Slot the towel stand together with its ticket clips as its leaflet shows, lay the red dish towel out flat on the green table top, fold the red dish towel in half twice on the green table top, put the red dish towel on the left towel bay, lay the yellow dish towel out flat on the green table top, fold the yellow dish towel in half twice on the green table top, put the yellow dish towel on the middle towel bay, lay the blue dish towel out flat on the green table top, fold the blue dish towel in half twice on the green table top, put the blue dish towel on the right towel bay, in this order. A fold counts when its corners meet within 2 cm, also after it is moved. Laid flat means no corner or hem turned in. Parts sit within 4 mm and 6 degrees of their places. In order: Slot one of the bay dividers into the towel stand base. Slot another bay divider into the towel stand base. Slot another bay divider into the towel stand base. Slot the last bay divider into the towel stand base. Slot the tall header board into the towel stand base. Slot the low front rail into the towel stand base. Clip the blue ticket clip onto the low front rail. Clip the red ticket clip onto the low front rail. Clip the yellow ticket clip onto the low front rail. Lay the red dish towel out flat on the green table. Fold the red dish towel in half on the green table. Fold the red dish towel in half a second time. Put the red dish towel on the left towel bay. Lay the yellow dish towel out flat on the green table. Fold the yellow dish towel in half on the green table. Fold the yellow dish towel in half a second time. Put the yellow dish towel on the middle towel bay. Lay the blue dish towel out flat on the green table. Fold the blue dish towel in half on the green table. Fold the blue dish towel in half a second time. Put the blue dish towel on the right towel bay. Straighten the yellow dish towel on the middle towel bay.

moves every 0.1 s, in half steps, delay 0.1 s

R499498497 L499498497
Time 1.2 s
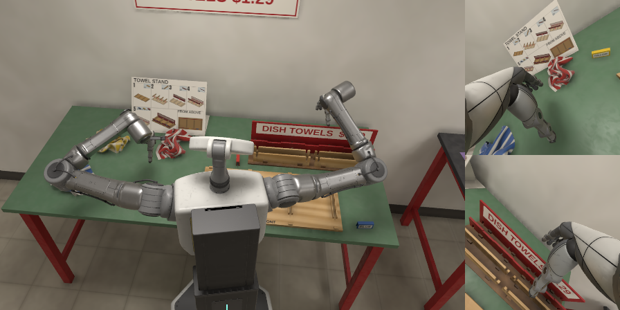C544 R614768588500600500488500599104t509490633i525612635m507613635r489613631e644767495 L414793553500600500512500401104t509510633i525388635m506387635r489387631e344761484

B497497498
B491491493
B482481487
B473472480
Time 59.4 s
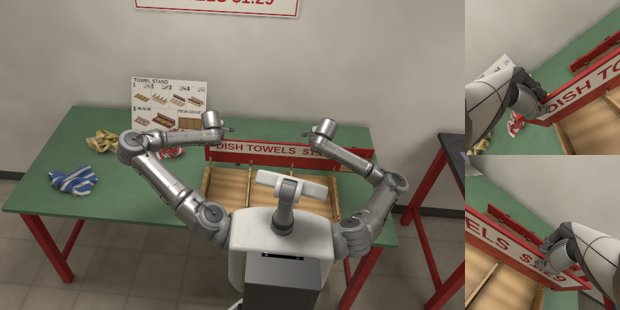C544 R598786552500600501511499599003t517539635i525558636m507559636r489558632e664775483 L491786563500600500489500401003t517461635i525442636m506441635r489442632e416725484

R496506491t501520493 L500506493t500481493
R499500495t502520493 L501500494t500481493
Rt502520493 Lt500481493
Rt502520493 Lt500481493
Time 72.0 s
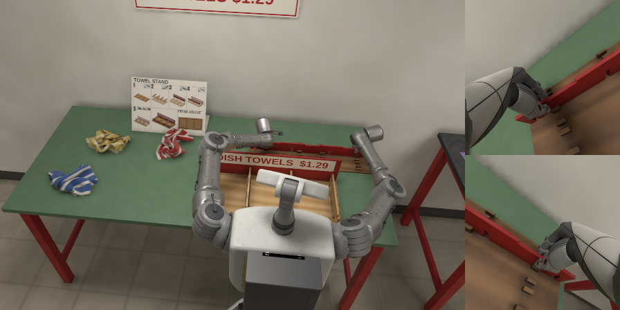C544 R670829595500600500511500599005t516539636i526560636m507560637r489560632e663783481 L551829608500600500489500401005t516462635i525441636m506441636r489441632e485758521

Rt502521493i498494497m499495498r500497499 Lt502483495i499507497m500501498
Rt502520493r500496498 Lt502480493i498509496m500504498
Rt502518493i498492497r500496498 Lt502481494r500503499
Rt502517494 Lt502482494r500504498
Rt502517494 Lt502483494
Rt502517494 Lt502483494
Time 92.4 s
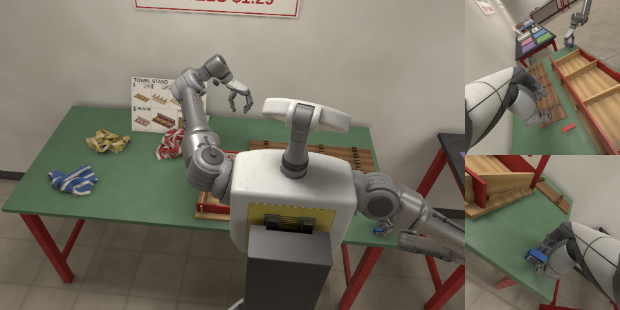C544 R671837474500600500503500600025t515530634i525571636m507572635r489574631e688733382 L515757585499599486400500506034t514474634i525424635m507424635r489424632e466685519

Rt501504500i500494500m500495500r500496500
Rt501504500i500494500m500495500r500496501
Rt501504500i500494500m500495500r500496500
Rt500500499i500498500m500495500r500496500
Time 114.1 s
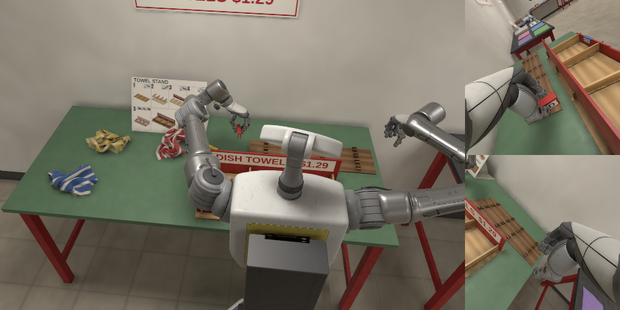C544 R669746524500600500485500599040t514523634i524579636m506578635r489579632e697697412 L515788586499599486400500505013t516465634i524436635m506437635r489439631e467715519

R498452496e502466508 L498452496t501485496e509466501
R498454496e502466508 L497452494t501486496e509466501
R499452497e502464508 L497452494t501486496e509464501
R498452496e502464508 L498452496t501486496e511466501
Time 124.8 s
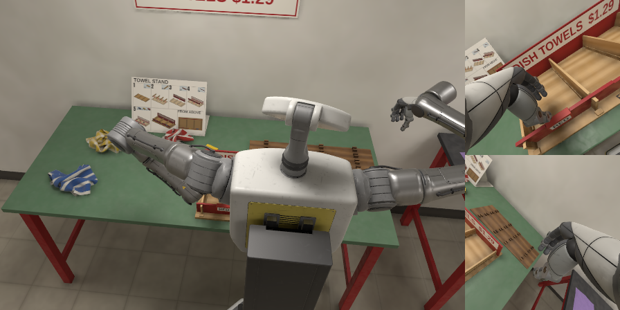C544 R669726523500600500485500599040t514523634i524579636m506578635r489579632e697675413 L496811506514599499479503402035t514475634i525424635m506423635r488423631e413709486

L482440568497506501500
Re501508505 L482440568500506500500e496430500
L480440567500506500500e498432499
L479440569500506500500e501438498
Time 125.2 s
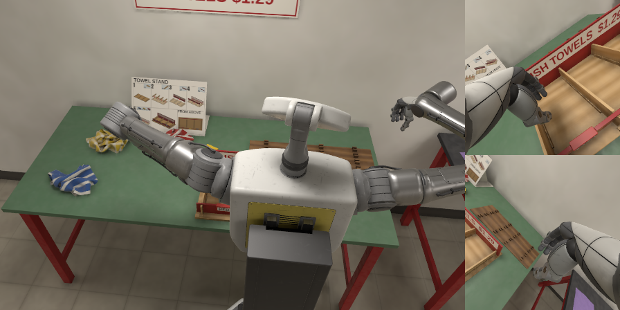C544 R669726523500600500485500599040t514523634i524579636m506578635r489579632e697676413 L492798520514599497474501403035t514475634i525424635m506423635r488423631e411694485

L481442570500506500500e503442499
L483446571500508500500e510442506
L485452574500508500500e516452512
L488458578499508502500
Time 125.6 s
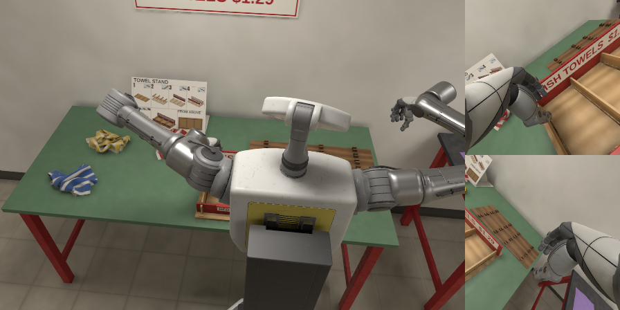C544 R669726523500600500485500599040t514523634i524579636m506578635r489579632e697676413 L488786535514599496469501405035t514475634i525424635m506423635r488423631e411680485

L490466582500508500500
L493470586502508501500
L494472587502510501500
L493472588502510501500
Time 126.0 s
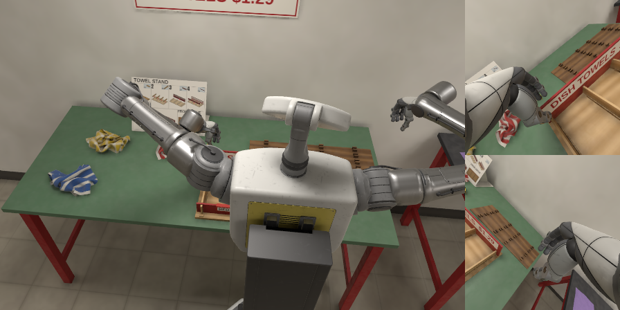C544 R669726523500600500485500599040t514523634i524579636m506578635r489579632e697676413 L486780551513599495464500407035t514475634i525424635m506423635r488423631e417673490

L492474587502508501500
L494474587502508501500
L494474587500508500500
L494474587500510500500
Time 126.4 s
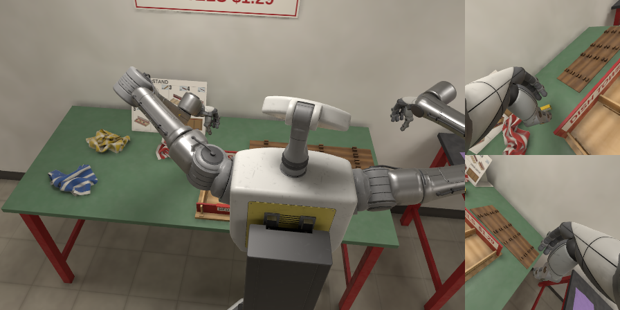C544 R669726524500600500485500599040t514523634i524579636m506578635r489579632e697675412 L484774573513599494457500410035t514475634i525424635m506423635r488423631e426669497

L493474586502510501500
L493474586503508499500e556524539
L494476579503508499500e549538535
L493480569502508501500e544548532
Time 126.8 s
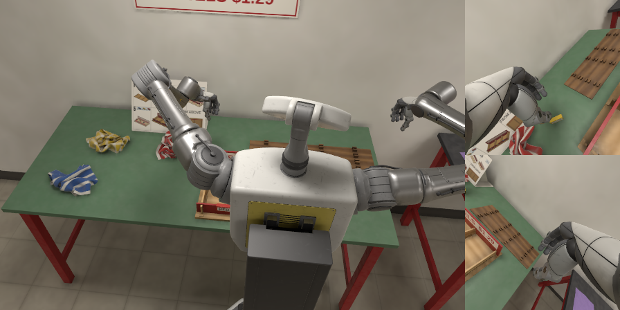C544 R669726524500600500485500599040t514523634i524579636m506578635r489579632e697675412 L483768592513599492450500413035t514475634i525424635m506423635r488423631e439669506

L495484550e533542523
L495490529502502501500e522532515
L498494512
hold
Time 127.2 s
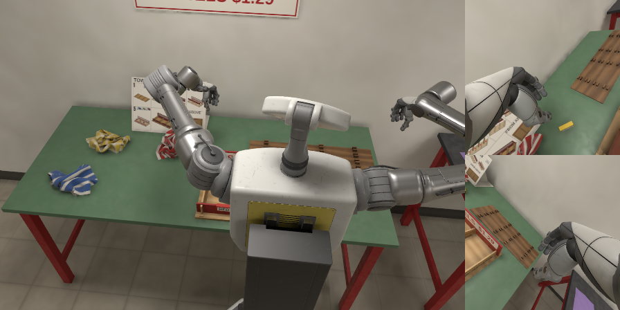C544 R669726524500600500485500599040t514523634i524579636m506578635r489579632e697675412 L482765604512599492446500416035t514475634i525424635m506423635r488423631e445676511

hold
hold
hold
R499502497 L499504497
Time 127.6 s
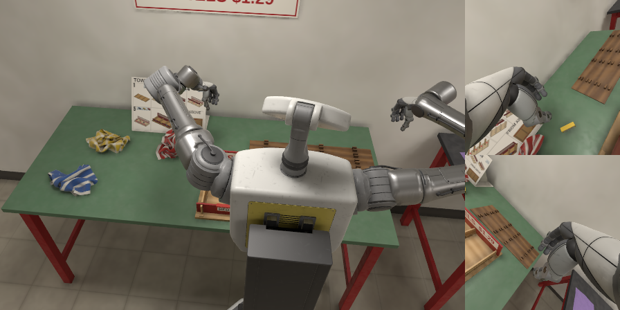C544 R669726523500600500485500599040t514523634i524579636m506578635r489579632e697675412 L482765604512599493446500416035t514475634i525424635m506423635r488423631e445677511

R499512497e502522508 L498512496e507522504
R498522496e502536508 L498522496e507534504
R498530496e502546508 L498530496e507542504
R499538497e502550508 L498538499e507548504
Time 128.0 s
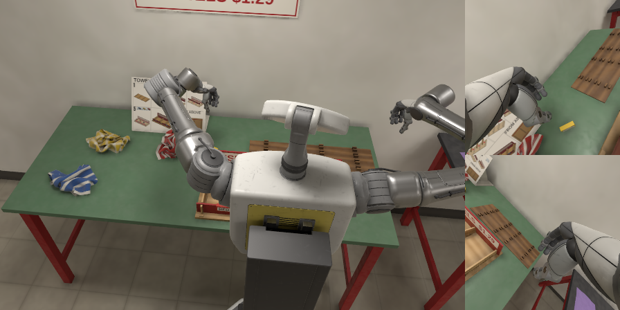C544 R669730523500600500485500599040t514523634i524579636m506578635r489579632e697678412 L482769604512599493446500416035t514475634i525424635m506423635r488423631e445680511

R499548497e502552508 L499548497e509556505
R498550496e502556508 L499550497e507558504
R498544496e502556508 L498546496e507556504
R498542496e502556508 L498544496e507554504
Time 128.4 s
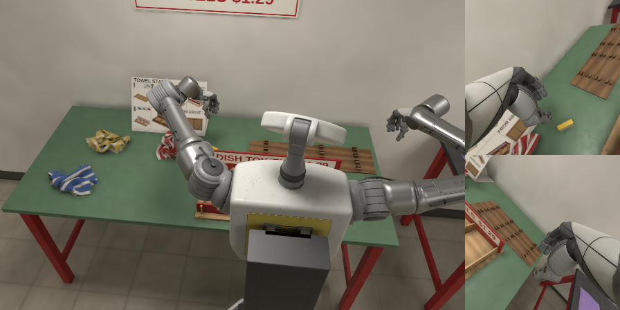C544 R669741523500600500485500599040t514523634i524579636m506578635r489579632e697687412 L482779605512599493446500416035t514475634i525424635m506423635r488423631e445690511

R499540497e502556508 L498542496e507552504
R499542497e502556508 L499542497e507552504
R499542497e502554508 L499542497e507552504
R497542498e502552508 L499542497e507552504
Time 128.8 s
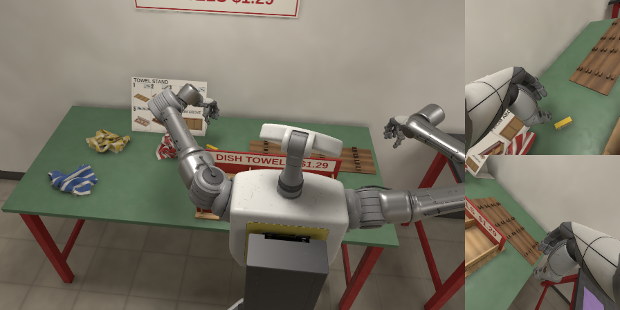C544 R669750523500600500485500599040t514523634i524579636m506578635r489579632e697697412 L482789605512599493446500416035t514475634i525424635m506423635r488423631e445699511

R497538498e502552508 L499540497e507550504
R499536497e500550507 L498536496e507546504
R500542496e501554505 L498542496e507550504
R498544496e502556508 L499544497e507554504
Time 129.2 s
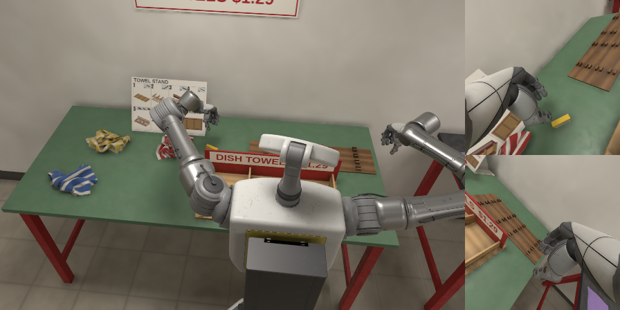C544 R669759524500600500485500599040t514523634i524579636m506578635r489579632e697706412 L481798605512599493446500416035t514475634i525424635m506423635r488423631e445708511

R498540496e502552508 L499540497e507550504
R499536497e502550508 L499538497e505548503
R499534497e500548507 L498536496e505546503
R499538497e502550508 L498538496e507548504
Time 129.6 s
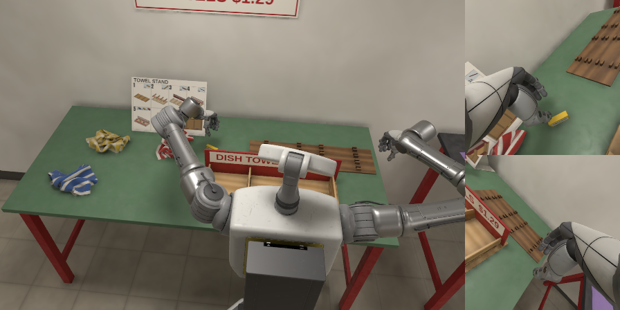C544 R669769523500600500485500599040t514523634i524579636m506578635r489579632e697715412 L482807604512599493446500416035t514475634i525424635m506423635r488423631e445718511

R499538497e502550508 L499538497e507548504
R499538497e502548508 L499538497e507548504
R497536498e500548507 L499536497e507546504
R498538496e500552507 L499540497e507550504
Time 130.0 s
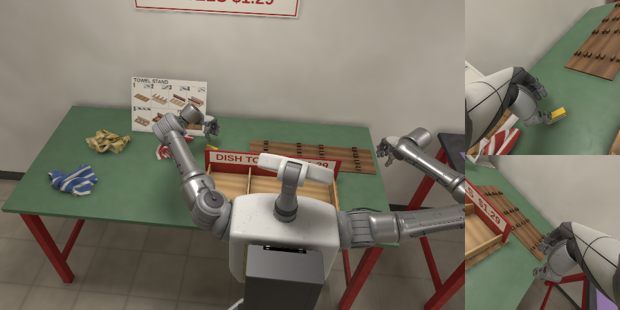C544 R669777523500600500485500599040t514523634i524579636m506578635r489579632e697724412 L482816604512599493446500416035t514475634i525424635m506423635r488423631e445726511

R499538497e501554505 L499538497e505550503
R499532497e500552507 L498532496e505544503
R499524497e500542507 L497522498e505534503
R499512497e501524505 L498512499
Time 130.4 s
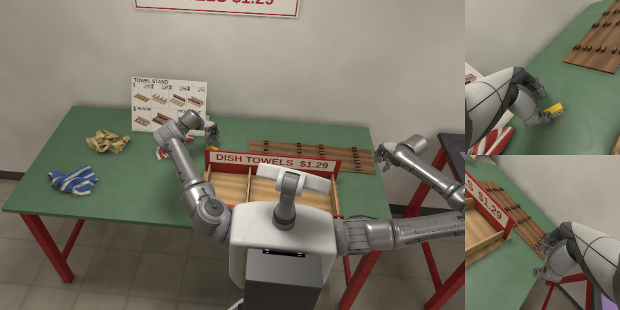C544 R669785523500600500485500599040t514523634i524579636m506578635r489579632e697733412 L482824604511599493446500416035t514475634i525424635m506423635r488423631e445735511

Re502514508
hold
hold
hold
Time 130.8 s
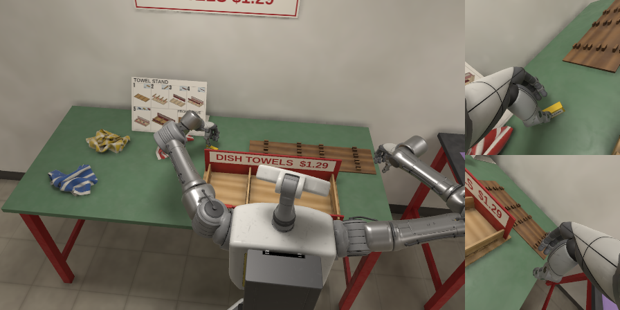C544 R669786523500600500485500599040t514523634i524579636m506578635r489579632e697735412 L482825604512599493446500416035t514475634i525424635m506423635r488423631e445737511

hold
L499502497
L499506497
L498512496e500526504
L498518496e498532503
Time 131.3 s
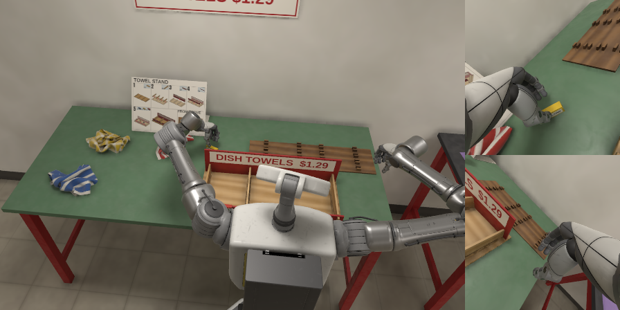C544 R669786523500600500485500599040t514523634i524579636m506578635r489579632e697735412 L482826605512599493446500416035t514475634i525424635m506423635r488423631e446737511

L498522496e500534504
L499522497
L500526496
L499524497
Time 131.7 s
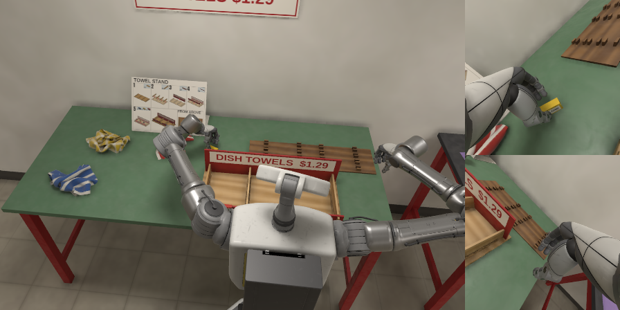C544 R669786524500600500485500599040t514523634i524579636m506578635r489579632e697735412 L481831604511599493446500416035t514475634i525424635m506423635r488423631e444743511

L499522497
L499520497
L498514496498500499500
L498508496
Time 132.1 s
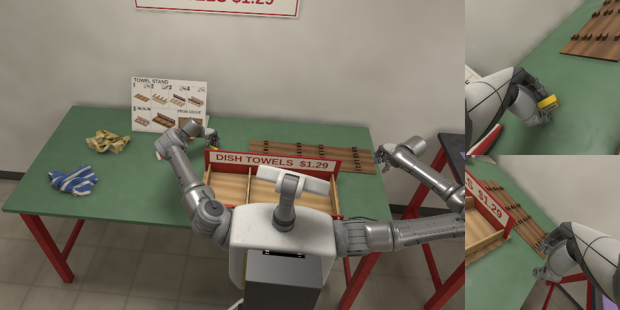C544 R669786523500600500485500599040t514523634i524579636m506578635r489579632e697735412 L482836604512599492446500416035t514475634i525424635m506423635r488423631e445747512

L499502497
hold
hold
Lt501496500i500502501m500504500r500503500
Lt501494500i500504500m500505500r500505500
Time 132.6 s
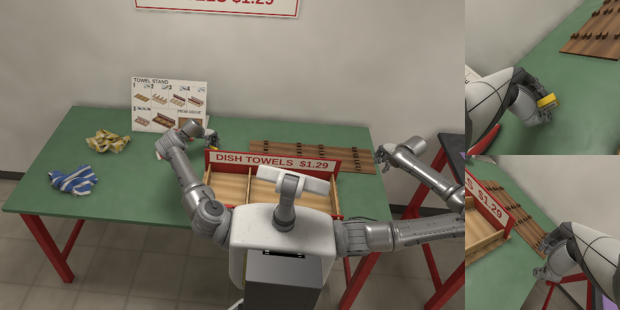C544 R669786523500600500485500599040t514523634i524579636m506578635r489579632e697735412 L482837604512599492446499416035t514475634i525424635m506423635r488423631e445748512

Li500504500m500505500r500505500
Lt501495500i500506500m500505500r500505500
Lt501496500m500505500r500505500
Lt501496500i500505500m500505500r500505500
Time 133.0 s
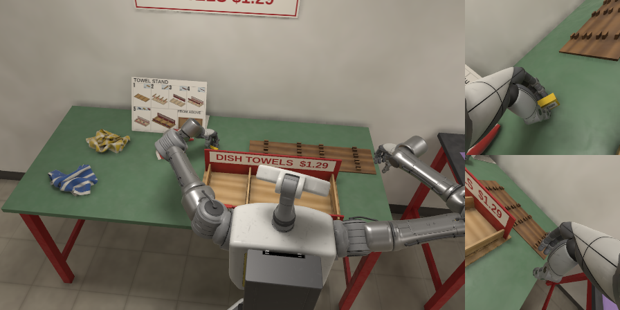C544 R669786523500600500485500599040t514523634i524579636m506578635r489579632e697735412 L482837604512599492446499416023t515468634i525429636m506430636r488429631e445748512

Lt501496500i500506500m500505500r500505500
Lt501496500i500506500m500505500r500505500
Lt500499500i500505500m500506500r500505500
Lt500497499i500502499m500501499r500506500
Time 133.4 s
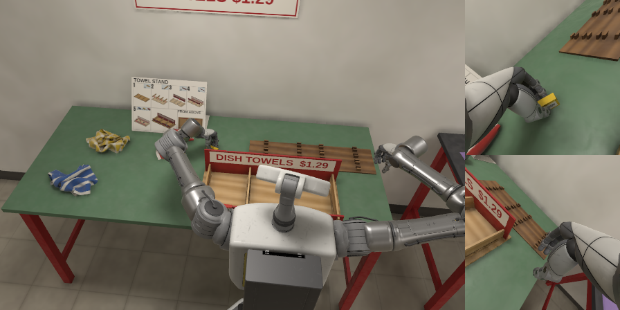C544 R669786523500600500485500599040t514523634i524579636m506578635r489579632e697735412 L482837604512599492446500416014t516466635i525435636m506435636r488435631e445748512

Lt501491497i499504498m500501498r500504500
Lt502484495i499505497m500501498r500502499
Lt502484495i499507498m500502499r500502499
Lt501485495m500503499
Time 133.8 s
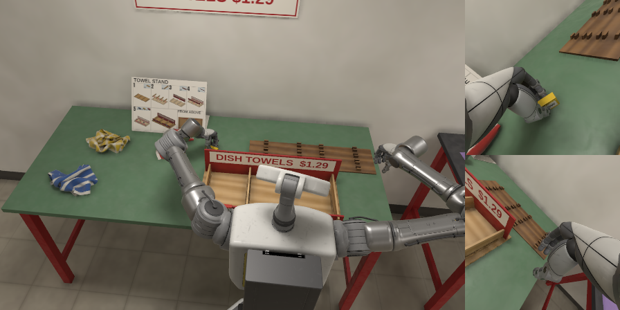C544 R669786523500600500485500599040t514523634i524579636m506578635r489579632e697735412 L482837604512599492446499416013t516464634i525435635m506436635r488438632e445748512

Lt501486496i499508498
Lt501487496i499509497
Lt501487496
R498496496 L498496499t501487496
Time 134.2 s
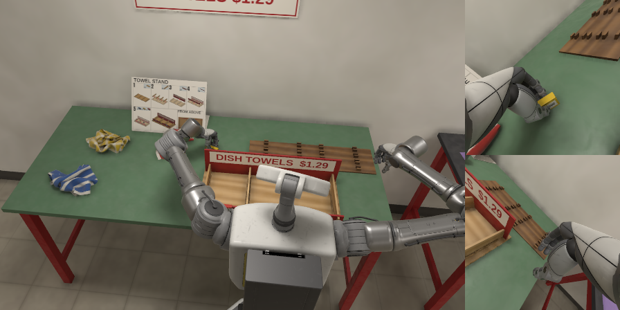C544 R669786523500600500485500599040t514523634i524579636m506578635r489579632e697735412 L482837604512599492446499416012t516464634i525435636m506436635r488437632e445748512

R498490496e501500505 L498490499t501486496i499508497e502504501
R499480497e501488505 L499480497t501486496e501494503
R499468497e502480508 L498468496t501486496e502480501
R499460497e502472508 L498460496t501486496e503468502
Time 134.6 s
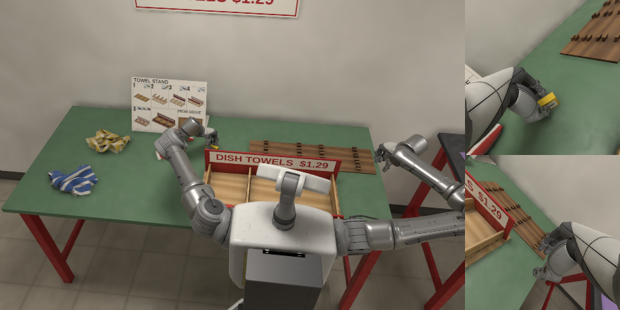C544 R669783523500600500485500599040t514523634i524579636m506578635r489579632e697733412 L482834604512599492446500416012t516464634i525435635m506436635r488437632e445747512

R499452497e502466508 L499452497t501486496e505462503
R499446497e500462507 L499446497t501486496e505456503
R498446496e500466507 L499446497t501486496e503458502
R498456496e502472508 L499456497t501486496e505466503
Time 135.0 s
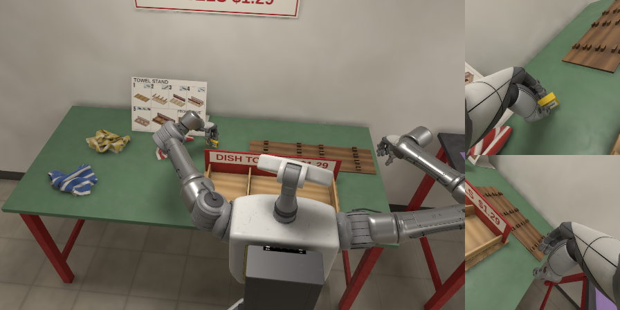C544 R669773523500600500485500599040t514523634i524579636m506578635r489579632e697724412 L482823604512599492446500416012t516464634i525435635m506436635r488437632e444737511

R499456497e502470508 L498458499t501486496r500504498e507466504
R498456499e502466508 L498456499t501486496e507464504
R499454497e502464508 L499454497t501486496e505462503
R499454497e502466508 L499454497t501486496r501502499e505462503
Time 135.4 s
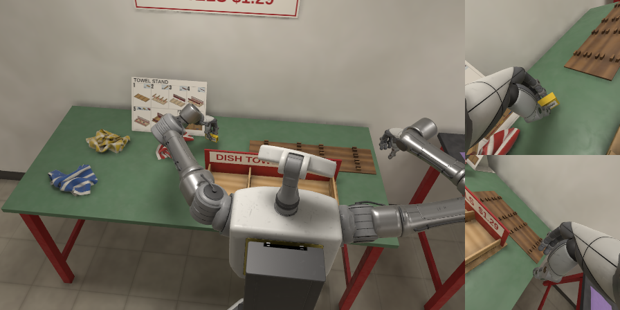C544 R669764524500600500485500599040t514523634i524579636m506578635r489579632e697715412 L482814604512599492446500416012t516464634i525435635m506436635r488438631e444728511

R499454497e502464508 L498454496t501486496m500502500e505462503
R498454496e502464508 L499454497t501486496e505462503
R498454496e500464507 L499454497t501486496e505462503
R499456497e500470507 L499456497t501486496e505466503
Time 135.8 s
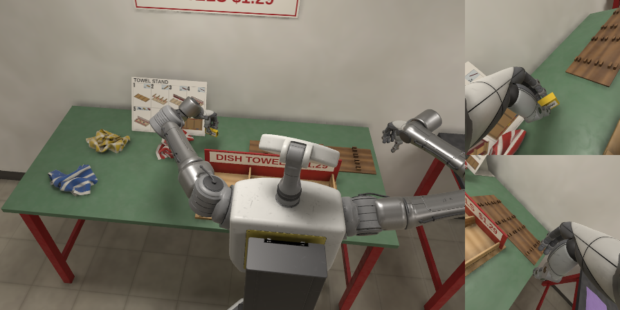C544 R669754523500600500485500599040t514523634i524579636m506578635r489579632e697705412 L482804604512599492446500416012t516464634i525435635m506436635r489437631e444718511

R499462497e502478508 L498464496t501486496e505472503
R499462497e502476508 L499462497t501486496e507470504
R499462497e502474508 L499462497t501486496e507470504
R498460496e502472508 L499460497t501486496e505470503
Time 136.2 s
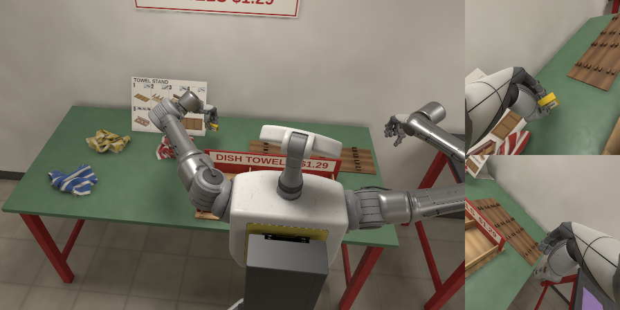C544 R669746524500600500485500599040t514523634i524579636m506578635r489579632e697697412 L482796604512599492446500416012t516464634i525435635m506436635r489437631e444709511

R498458496e502468508 L498458496t501486496e505468503
R498456496e502466508 L497454498t501486496e507464504
R499454497e502466508 L499454497t501486496e507462504
R499452497e502466508 L499452497t501486496e507462504
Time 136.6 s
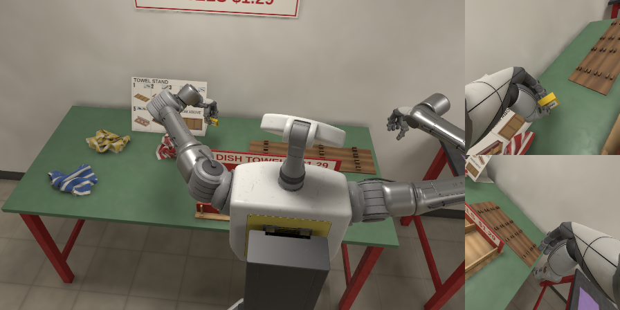C544 R669738523500600500485500599040t514523634i524579636m506578635r489579632e697688412 L481788604512599492446500416012t516464634i525435635m506436636r489437631e444701511

R499456497e502466508 L499456497t501486496e507464504
R498464496e502468508 L499464497t501486496e507470504
R498474496e502480508 L499474497t501486496e507482504
R499484497e502494508 L497484498t501486496e507494504
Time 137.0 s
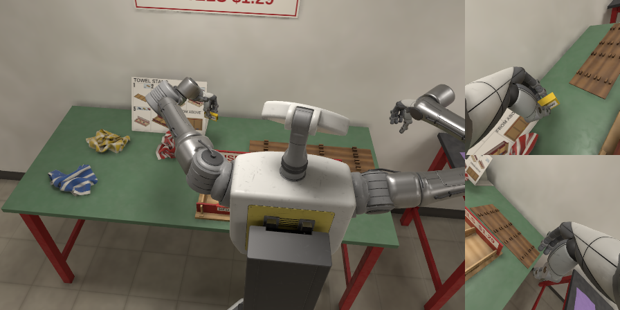C544 R669729523500600500485500599040t514523634i524579636m506578635r489579632e697678412 L482779604512599492446500416012t516464634i525435635m506436636r489437631e444692512

R499492497 Lt501486496e506502506
Lt501486496
Lt501486496
Lt501486496
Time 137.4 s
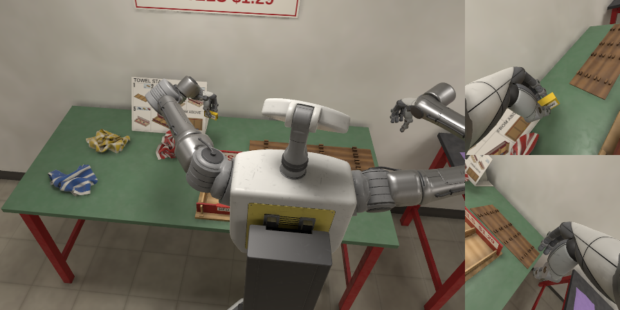C544 R669728524500600500485500599040t514523634i524579636m506578635r489579632e697676412 L482778604512599492446500416012t516464634i525435635m506436636r489437631e445690512

Lt501486496
L501498494t501486496
L506498485t501486496i499507498
L511500472500498500500t501486496
L522500453501496498500t501486496
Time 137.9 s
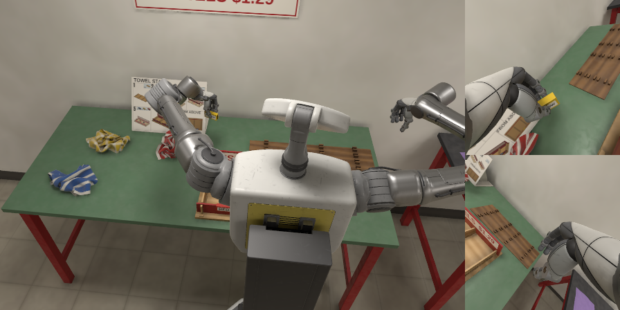C544 R669728524500600500485500599040t514523634i524579636m506578635r489579632e697676412 L482778603512599492446499416012t516464634i525435635m506436636r489437631e444689511

L531502437501494498500t501486495
L536502429500494500500t501486495
L540504426500494500500t501486495
L541506424500494500500t501487496m500503499
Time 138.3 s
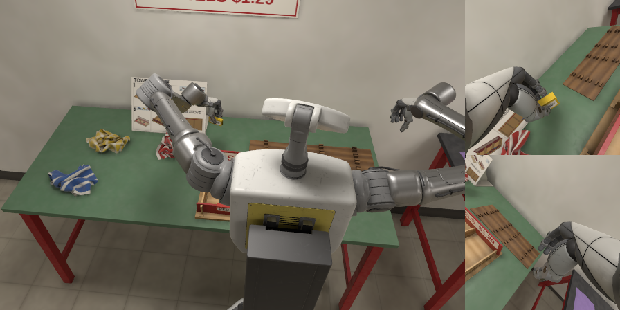C544 R669727523500600500485500599040t514523634i524579636m506578635r489579632e697676412 L489779592512599493450500414012t516464634i525435636m506435636r489437631e438682508

L539506423500494500500t501487496
L538506425498494499500t501487496
L541504424498494499500t501487496
L539506423497494501500t501487496
